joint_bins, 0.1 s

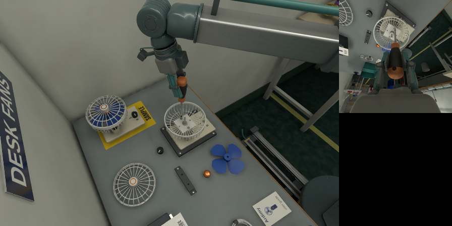R joints -45 94 262 262 3 -110 -168, 689 661 1056, -23 -16 -96, 56 -83 0, 32. Torso joints 708. Base. Camera 340 892 1518, 51 -27 -82, -52 -85 -4

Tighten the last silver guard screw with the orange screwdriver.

130 128 128 128 134 129 148 0 128 128 128 128
